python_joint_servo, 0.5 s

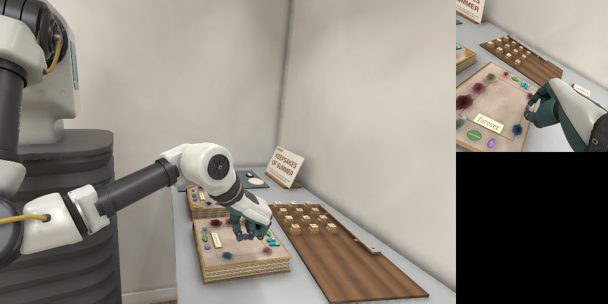R joints -10 32 121 25 -68 31, 410 -316 92, 4 21 -98, 98 -18 0, 3, tips 16 34 125, 16 59 126, 7 44 65, -10 42 58, -21 41 52. Torso joints 462. Base. Camera 150 -733 398, 42 88 -23, 90 -42 5
arm.servo_j([-0.175, 0.561, 2.105, 0.441, -1.186, 0.548])
arm.gripper.move(0.003)
arm.move_thumb(0.016, 0.034, 0.125)
arm.move_index(0.016, 0.059, 0.126)
arm.move_middle(0.007, 0.044, 0.065)
arm.move_ring(-0.010, 0.042, 0.058)
arm.move_little(-0.021, 0.041, 0.052)
torso.move(0.462)
base.move(0.000, 0.000, 0.000)

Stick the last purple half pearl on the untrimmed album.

arm.servo_j([-0.295, 0.819, 1.998, 0.911, -0.752, 0.626])
arm.gripper.move(0.000)
arm.move_thumb(0.017, 0.043, 0.122)
arm.move_index(0.017, 0.051, 0.124)
arm.move_ring(-0.010, 0.042, 0.057)
arm.move_little(-0.021, 0.040, 0.053)
